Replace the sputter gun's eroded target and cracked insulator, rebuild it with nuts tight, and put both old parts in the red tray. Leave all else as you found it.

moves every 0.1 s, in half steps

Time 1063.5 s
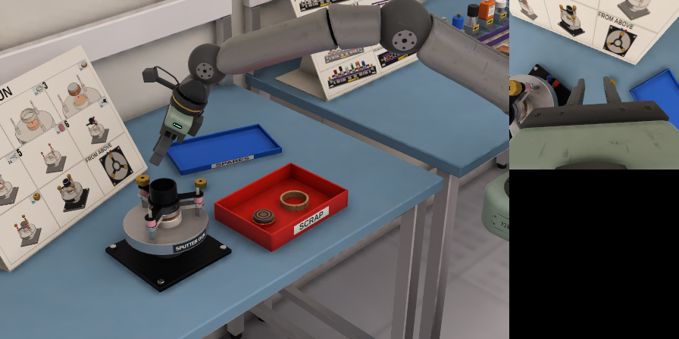C531 R446711620451587503506500600035e562637606

R506574566500498502500
R505572550
R503560532
R502540514
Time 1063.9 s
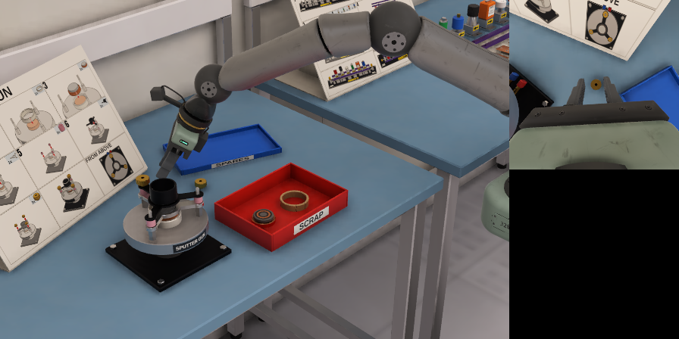C531 R446726629450587503505500600035e559641613

R502522506
hold
hold
R500500498
hold
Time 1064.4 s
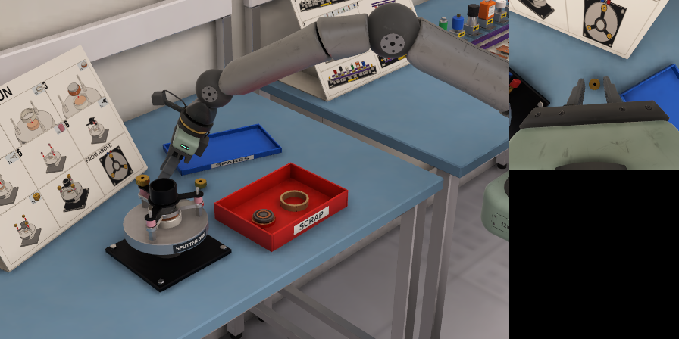C531 R447728630450587503505500600035e559642614

R498506500500498500500
R498512500
R498520500
R500524498
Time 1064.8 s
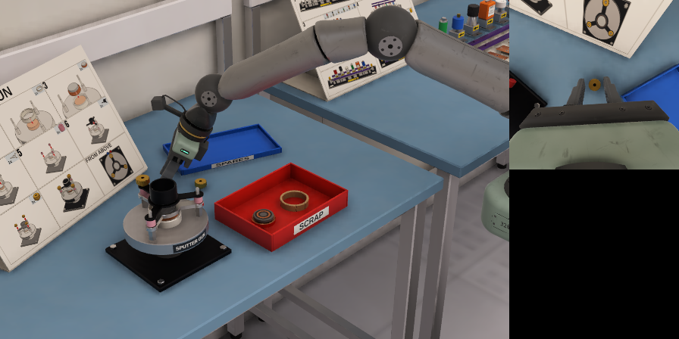C531 R446731630450587502504500600035e558644614

R500522500
R500516500
R500508500
hold
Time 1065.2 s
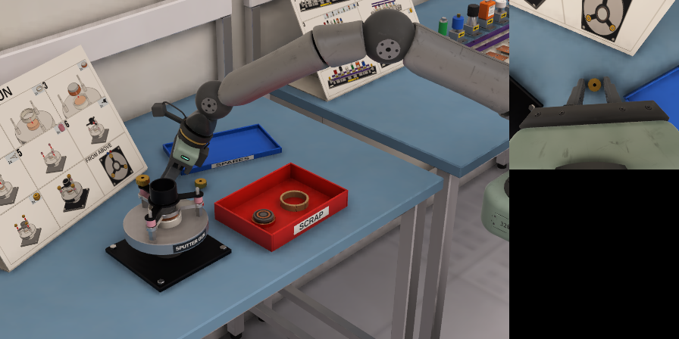C531 R446734630450587502504500600035e557645615

R500500500500500500465
hold
hold
hold
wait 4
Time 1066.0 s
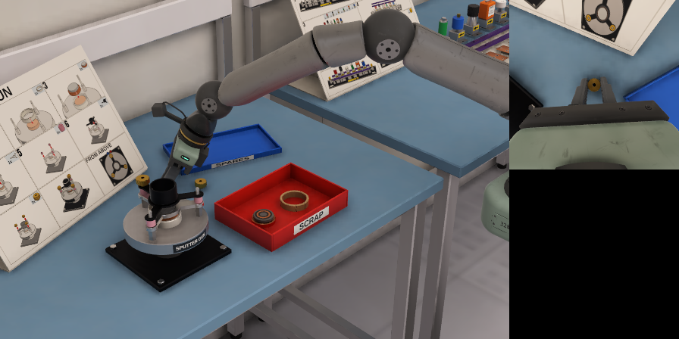C531 R446734630450587502504500600024e557646615

R500486500
R500466496
R502440486
R501422472e519468474
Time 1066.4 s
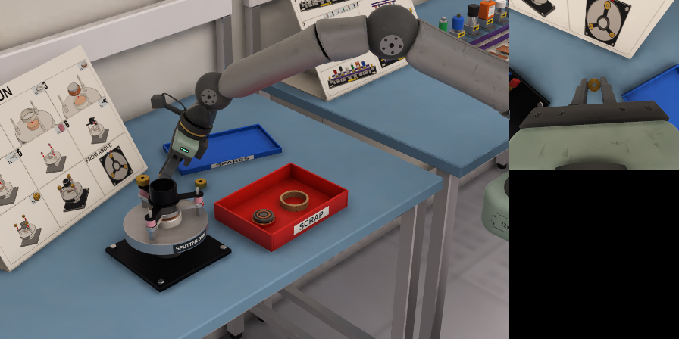C531 R446727628450586502504500600024e559642613

R501414454e521466463
R501418438e521470461
R502426428e519474458
R502432422e517480456
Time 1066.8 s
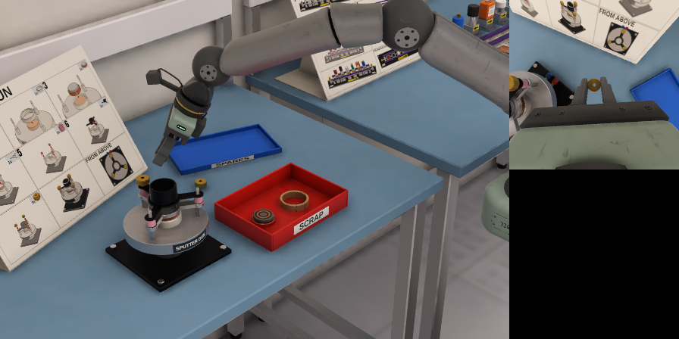C531 R447709615450587502504500600024e563635605

R502438414e515486456
R502448410e513494454
R502454406
R502460402
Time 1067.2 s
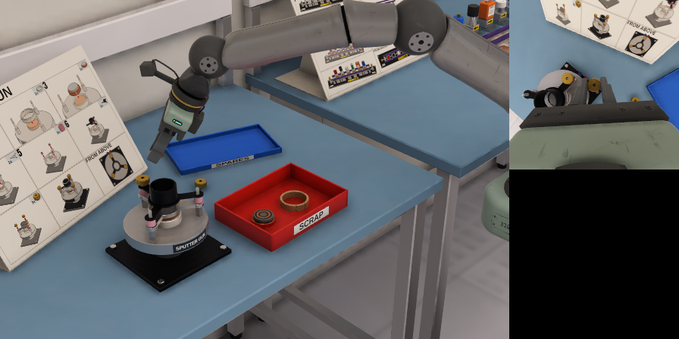C531 R447697598450587502504500600024e566633595

R502468400
R502476400
R502486398
R502496398
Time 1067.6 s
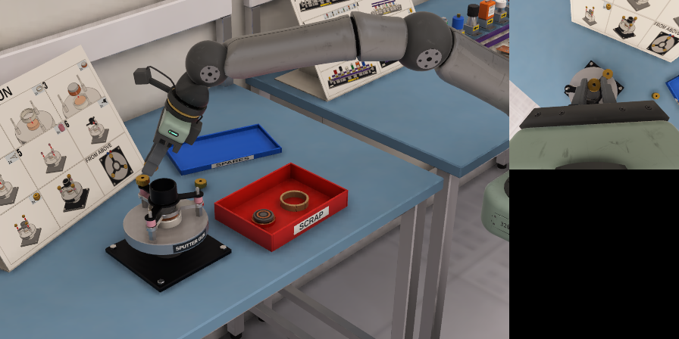C531 R448691573450587502504500600024e567637584

R502516414
R503532436
R501534464
R500528486
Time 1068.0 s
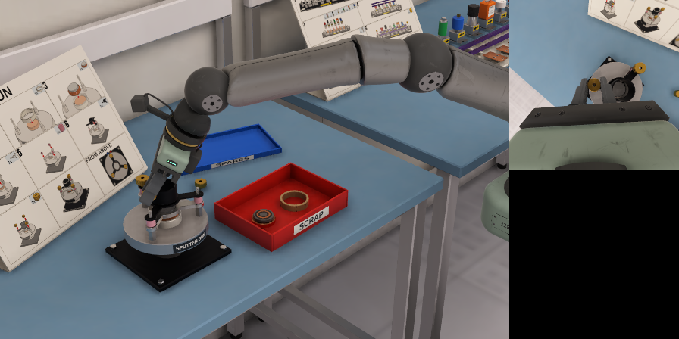C531 R448696558450587503504500600024e566643577

R500516498
hold
hold
hold
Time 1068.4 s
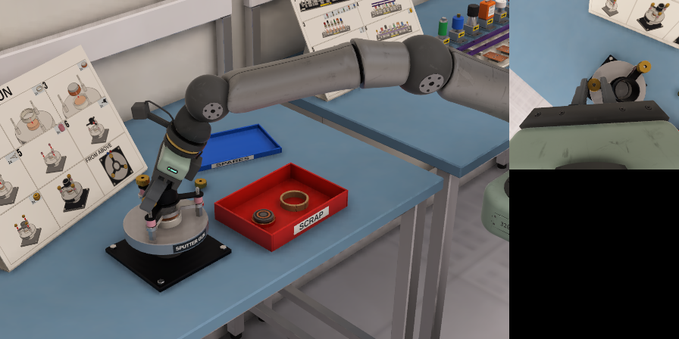C531 R448698558450587502504500600024e566643577

R500506502
R500512502
R500514500
R500516500
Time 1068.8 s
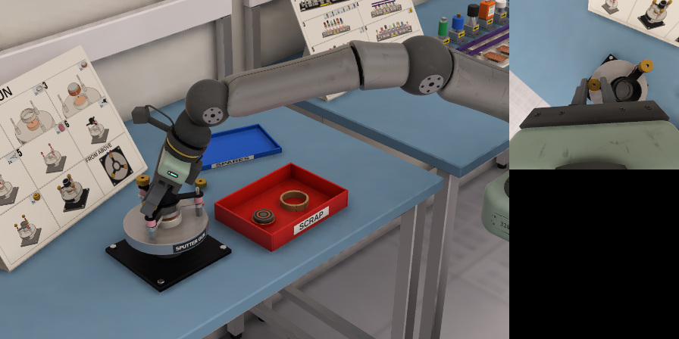C531 R448701558450587502504500600024e566643577

R500514500
R500512500500502500500
R500508502500516500500
R500506502500532500500
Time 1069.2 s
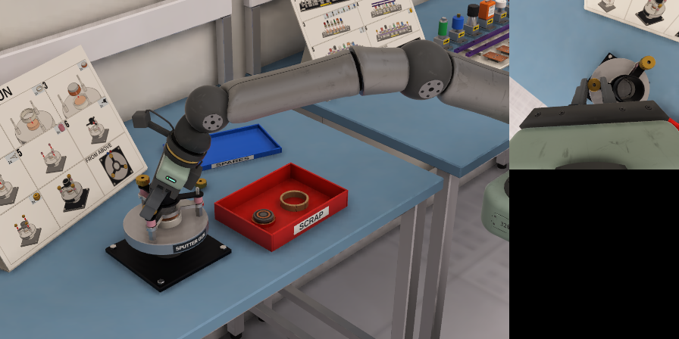C531 R448702558450586505509500600024e565645575

R500506502500538500500
R500506502500536500500
R500506502500522500500
hold
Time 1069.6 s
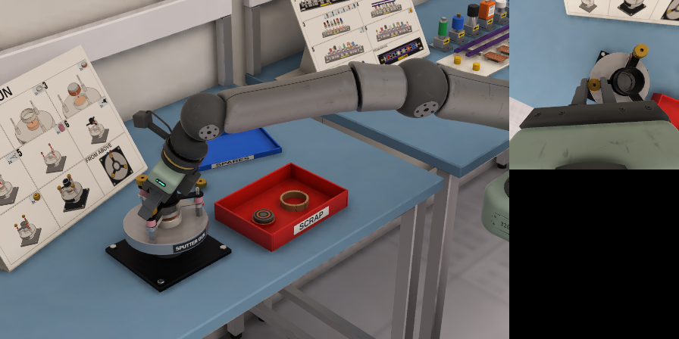C531 R448702559452586516532500595024e564651572

R500506500500502500500
hold
hold
R500506500500500500510
hold
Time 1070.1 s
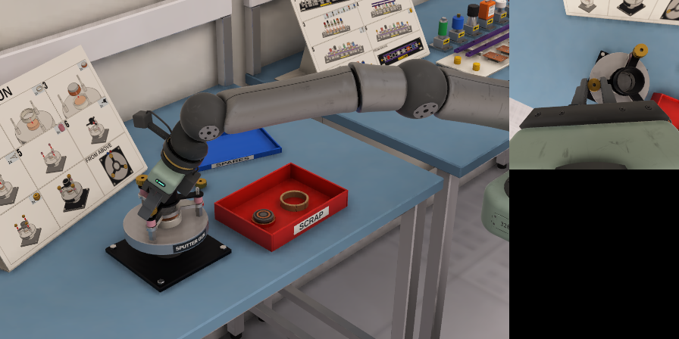C531 R448702559452586517533500594024e563652572

R500504500498498500500
R502496502498484500500
R500494506500468500500
R488494506500462500492
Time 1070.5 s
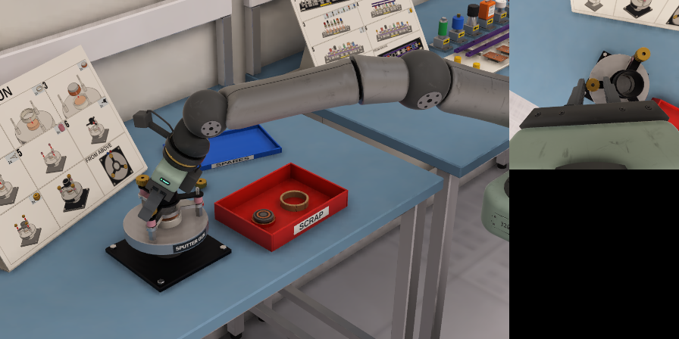C531 R448702559451587510521500598034e565647574

R476498501500464500500
R482502492500478500500
R496500492
R524500491
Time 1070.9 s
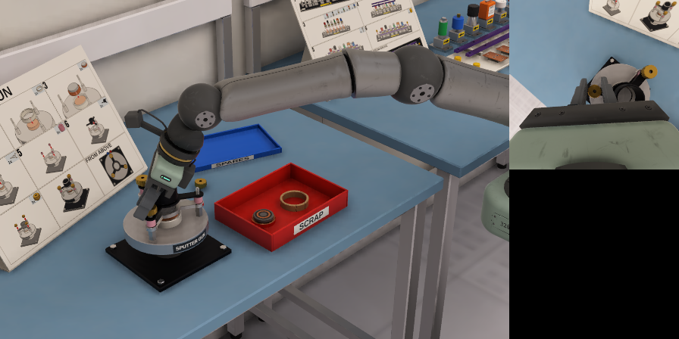C531 R445702558450587502504500600026e563648578

R546500493
R540498501
R512498510
R476500511
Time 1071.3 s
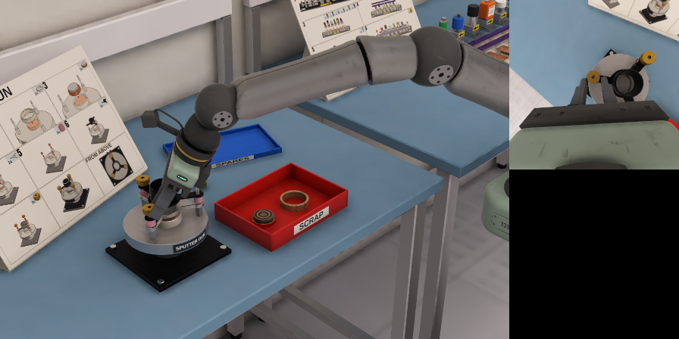C531 R452702558450586501503500600026e569639576

R452500507
R462502501
R490502492
R524500491
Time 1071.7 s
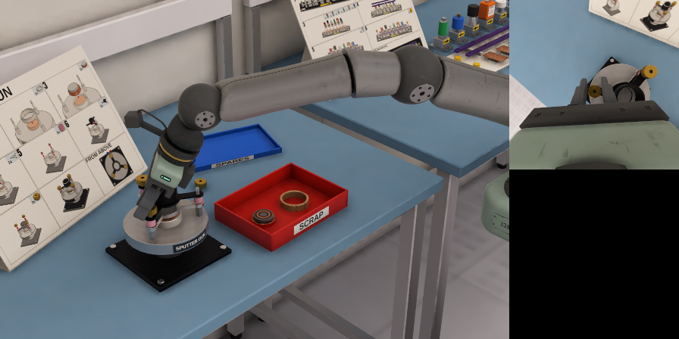C531 R445702558450587502504500600026e563648578

R546500495
R540498501
R512498508
R474502511
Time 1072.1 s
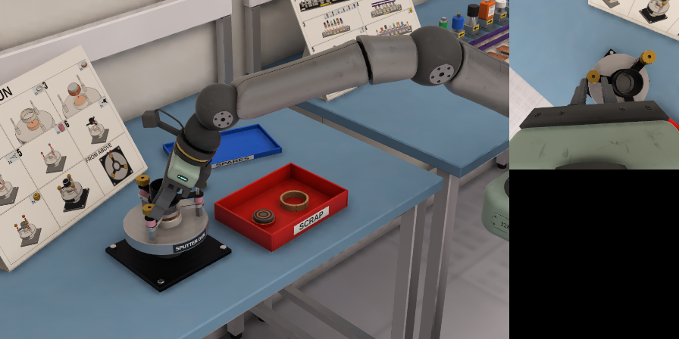C531 R452702558450586501504500600026e569639576

R450502509
R460502501
R490502492
R524500491
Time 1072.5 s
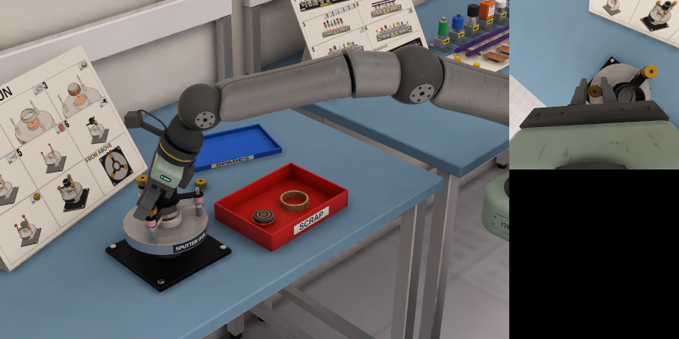C531 R445702558450587502504500600026e563648578

R546500493
R540498501
R512498510
R474500511
